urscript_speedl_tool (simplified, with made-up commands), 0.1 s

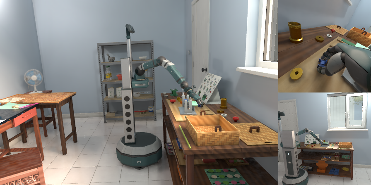R 539 512 1809, 41 91 10, 26 -1 -97, 29, tips 15 25 124, 24 69 125, 7 69 125. Base. Camera 543, -1 20 98, 100 5 0

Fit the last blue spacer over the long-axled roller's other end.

speedl(in_tool([-0.003, 0.001, 0.012, -0.25, 0.60, 0.45]), a=5)
rq_move(180)
set_thumb([0.000, 0.000, 0.000])
set_index([0.000, 0.000, 0.000])
set_middle([0.000, 0.000, 0.000])
set_base([0.000, 0.000, 0.00])
